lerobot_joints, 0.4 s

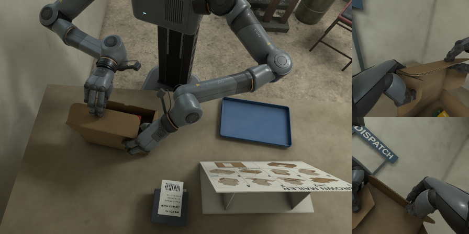R joints 48 48 -60 122 -21 -70 84, 605 -22 265, 77 10 -63, 63 9 77, 2, tips 16 35 124, 24 54 124, 6 54 124, -13 42 57. L joints 45 67 -49 115 60 -31 72, 624 81 185, 4 -70 -71, -99 7 -13, 22, tips 16 -31 121, 26 -70 124, 6 -69 123, -13 -41 61. Torso joints 582. Base. Camera 840 281 921, -42 -11 -90, -34 94 5
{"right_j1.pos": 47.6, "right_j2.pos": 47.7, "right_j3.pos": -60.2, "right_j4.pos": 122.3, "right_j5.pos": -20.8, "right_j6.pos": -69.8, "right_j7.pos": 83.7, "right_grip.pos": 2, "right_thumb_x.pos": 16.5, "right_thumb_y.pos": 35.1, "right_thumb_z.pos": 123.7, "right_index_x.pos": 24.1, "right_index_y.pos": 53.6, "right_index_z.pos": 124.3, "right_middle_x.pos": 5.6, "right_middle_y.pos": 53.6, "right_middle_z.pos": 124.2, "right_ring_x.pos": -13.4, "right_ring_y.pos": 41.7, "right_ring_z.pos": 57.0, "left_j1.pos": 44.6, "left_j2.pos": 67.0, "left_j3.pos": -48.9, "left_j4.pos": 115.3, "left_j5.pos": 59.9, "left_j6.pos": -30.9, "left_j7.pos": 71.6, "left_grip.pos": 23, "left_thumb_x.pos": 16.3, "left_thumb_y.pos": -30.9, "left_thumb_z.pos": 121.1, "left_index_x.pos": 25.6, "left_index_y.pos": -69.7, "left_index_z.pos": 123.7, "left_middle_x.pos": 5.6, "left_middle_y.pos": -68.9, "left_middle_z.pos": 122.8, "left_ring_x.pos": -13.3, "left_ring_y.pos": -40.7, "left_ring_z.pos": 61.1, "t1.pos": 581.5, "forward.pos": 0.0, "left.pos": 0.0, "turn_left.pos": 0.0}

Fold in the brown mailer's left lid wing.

{"right_j1.pos": 50.6, "right_j2.pos": 48.0, "right_j3.pos": -57.2, "right_j4.pos": 125.7, "right_j5.pos": -9.6, "right_j6.pos": -74.2, "right_j7.pos": 78.3, "right_grip.pos": 22, "right_thumb_x.pos": 16.5, "right_thumb_y.pos": 24.3, "right_thumb_z.pos": 123.6, "right_index_x.pos": 25.2, "right_index_y.pos": 67.9, "right_index_z.pos": 124.2, "right_middle_x.pos": 5.6, "right_middle_y.pos": 68.0, "right_middle_z.pos": 124.3, "right_ring_x.pos": -13.4, "right_ring_y.pos": 40.7, "right_ring_z.pos": 62.4, "left_j1.pos": 44.9, "left_j2.pos": 65.8, "left_j3.pos": -49.0, "left_j4.pos": 114.4, "left_j5.pos": 59.1, "left_j6.pos": -31.8, "left_j7.pos": 72.9, "left_grip.pos": 4, "left_thumb_x.pos": 17.4, "left_thumb_y.pos": -41.6, "left_thumb_z.pos": 119.0, "left_index_x.pos": 25.4, "left_index_y.pos": -62.0, "left_index_z.pos": 122.4, "left_middle_x.pos": 5.6, "left_middle_y.pos": -62.0, "left_middle_z.pos": 121.8, "left_ring_x.pos": -13.3, "left_ring_y.pos": -41.7, "left_ring_z.pos": 57.6, "t1.pos": 581.4, "forward.pos": 0.0, "left.pos": 0.0, "turn_left.pos": 0.0}
